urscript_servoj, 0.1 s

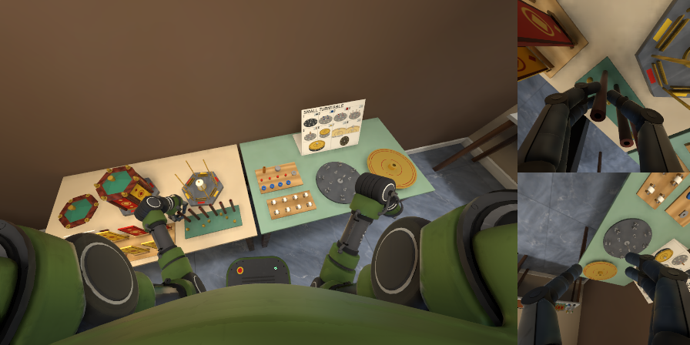R joints 28 -15 139 -47 -106 -85, 314 -453 1160, 30 -30 -91, 70 71 0, 61, tips 0 -40 145, 12 38 147, -12 38 147. L joints 34 -10 100 35 -76 109, 391 362 935, -5 3 -100, 83 -55 -5, 7, tips 0 12 145, 12 -12 147, -12 -12 147. Torso joints 834. Base. Head -3 60. Camera 98 -4 1823, 50 -3 -87, -5 -100 0
servoj([0.4918, -0.2664, 2.4238, -0.8276, -1.8496, -1.4906]) # right
rq_move(131) # right
set_thumb([0.000, -0.040, 0.145]) # right
set_index([0.012, 0.038, 0.147]) # right
set_middle([-0.012, 0.038, 0.147]) # right
servoj([0.5883, -0.1747, 1.7442, 0.6072, -1.3336, 1.8968]) # left
rq_move(240) # left
set_thumb([0.000, 0.012, 0.145]) # left
set_index([0.012, -0.012, 0.147]) # left
set_middle([-0.012, -0.012, 0.147]) # left
set_torso([0.834])
set_base([0.000, 0.000, 0.0000])
set_head([-0.0540, 1.0490])

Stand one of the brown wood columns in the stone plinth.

set_index([0.012, 0.039, 0.147]) # right
set_middle([-0.012, 0.039, 0.147]) # right
servoj([0.5884, -0.1753, 1.7468, 0.6069, -1.3353, 1.8977]) # left
rq_move(255) # left
set_thumb([0.000, 0.004, 0.142]) # left
set_index([0.012, -0.007, 0.144]) # left
set_middle([-0.012, -0.007, 0.144]) # left
set_base([0.000, 0.000, -0.0004])
